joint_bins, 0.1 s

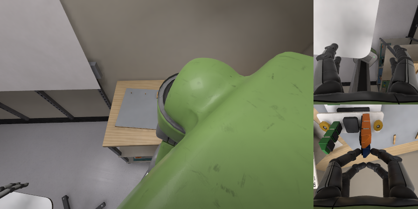R joints 82 -26 48 109 134 129 42, 139 -589 209, 7 -46 -88, 99 17 -1, 20, tips 19 -18 146, 18 19 147, -18 9 143, -18 -7 142. L joints 16 -2 66 53 109 160 -146, 515 322 202, 0 0 -100, 52 -85 0, 126, tips 18 74 147, 18 -74 147, -18 -74 147, -18 74 147. Torso joints 827. Base. Head -56 55. Camera 73 -60 803, 32 -48 -82, -83 -56 0

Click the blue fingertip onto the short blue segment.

129 125 135 129 122 137 122 56 128 125 128 128 131 128 128 132 129 128 123 129 128 128 128 128 128 128 128 255 128 128 128 128 128 128 128 128 128 128 128 128 128 128 128 128 128 128
